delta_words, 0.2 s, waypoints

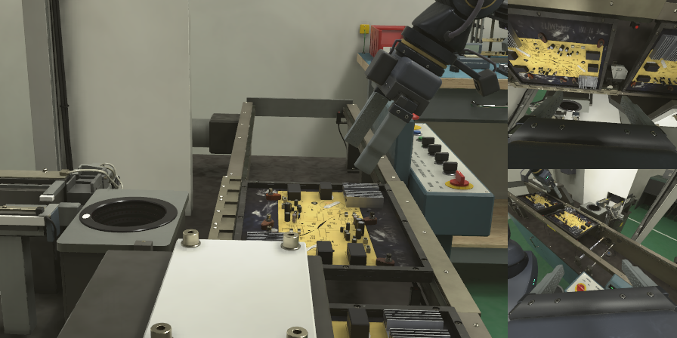R 449 130 1347, -70 54 -46, -64 -19 75, 110. L 135 216 797, -50 87 1, -3 0 -100, 110. Camera 1278, 0 29 96, 100 -2 0

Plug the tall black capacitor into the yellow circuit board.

R right 0 L right 4 up 12 tipaway 0
